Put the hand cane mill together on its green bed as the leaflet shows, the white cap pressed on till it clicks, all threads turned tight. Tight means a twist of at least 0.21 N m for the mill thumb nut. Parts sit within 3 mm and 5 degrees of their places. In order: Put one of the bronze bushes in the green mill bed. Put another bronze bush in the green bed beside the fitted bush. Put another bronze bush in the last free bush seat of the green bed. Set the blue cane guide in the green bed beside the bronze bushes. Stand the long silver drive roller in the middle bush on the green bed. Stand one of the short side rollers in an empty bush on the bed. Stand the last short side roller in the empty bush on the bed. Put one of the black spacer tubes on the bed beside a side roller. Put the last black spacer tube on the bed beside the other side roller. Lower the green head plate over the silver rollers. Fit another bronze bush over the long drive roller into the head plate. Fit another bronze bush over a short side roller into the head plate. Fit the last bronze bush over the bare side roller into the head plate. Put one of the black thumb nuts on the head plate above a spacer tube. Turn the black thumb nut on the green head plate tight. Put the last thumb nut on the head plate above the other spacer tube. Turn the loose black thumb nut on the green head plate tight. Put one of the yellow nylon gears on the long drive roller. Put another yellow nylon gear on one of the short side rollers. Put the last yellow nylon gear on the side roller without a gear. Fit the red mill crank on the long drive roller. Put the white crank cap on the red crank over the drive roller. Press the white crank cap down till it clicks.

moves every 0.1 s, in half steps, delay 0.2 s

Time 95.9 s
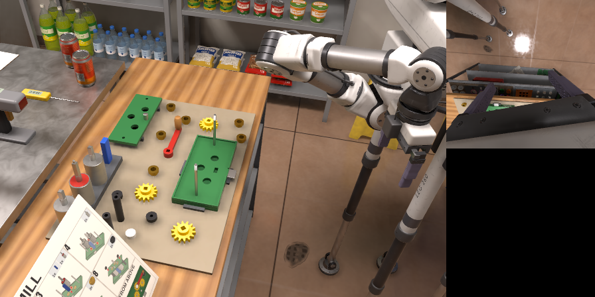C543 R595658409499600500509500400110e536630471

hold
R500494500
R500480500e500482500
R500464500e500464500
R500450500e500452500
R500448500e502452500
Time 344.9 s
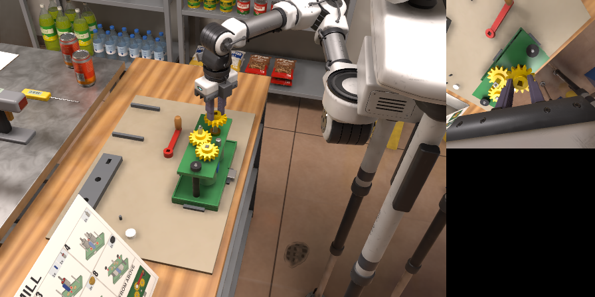C543 R501686481500600500574500568029e576632531

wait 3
R500504500
R500508500
R500510500
R500510500
R500510500
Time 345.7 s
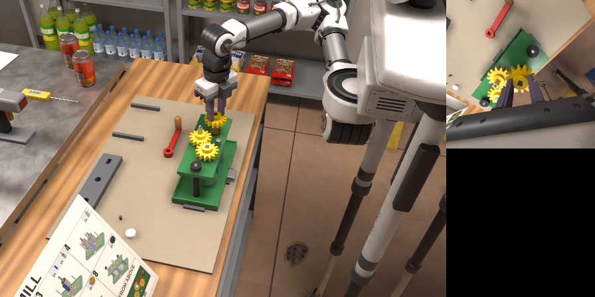C543 R501687481500600500574500568029e576633531

R500512500
R500512500
R500512500
R500512500
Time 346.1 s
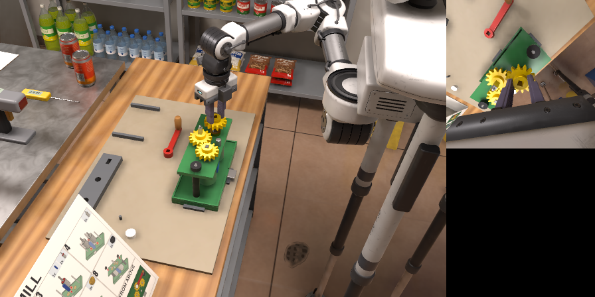C543 R501689481500600500574500568029e576633532

R500512500
R500512500
R500512500
R500512500
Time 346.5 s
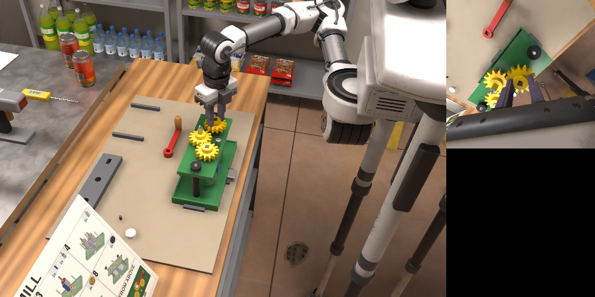C543 R501692481500600500574500568029e576634532

R500510500
R500510500
R500512500
R500510500
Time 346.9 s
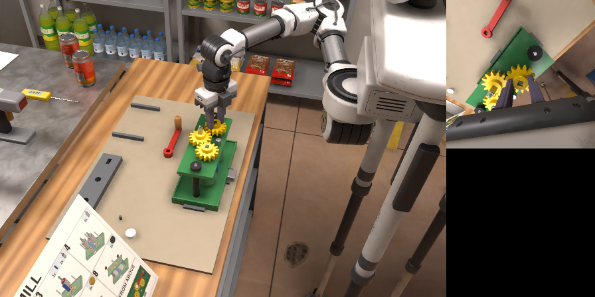C543 R501694481500600500574500568029e575635532

hold
hold
R500502500500500500512
hold
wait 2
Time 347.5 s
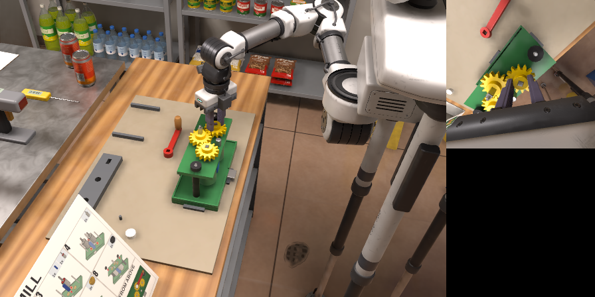C543 R501695481500600500574500568029e575636532

hold
hold
R500488500
R500472500
R498456501
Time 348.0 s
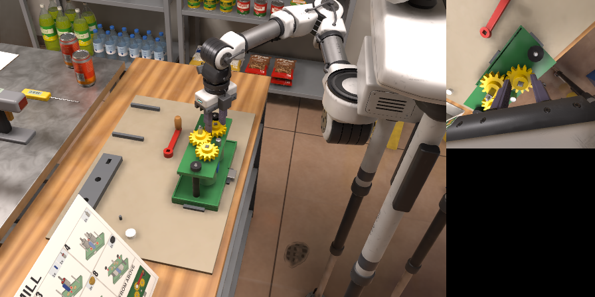C543 R501696481500600500574500568041e575636532

R496448505500498500500
R485462519500490500500
R465490541500480500500
R444520562500468500500
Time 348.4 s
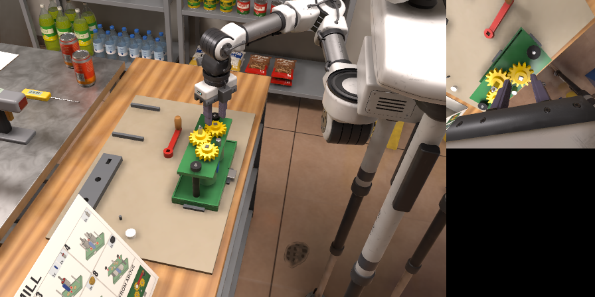C543 R500688481500600500573500568041e576633531

R430538579500460500500
R426550588500456500500
R424556588503454501500
R427560585503456501500
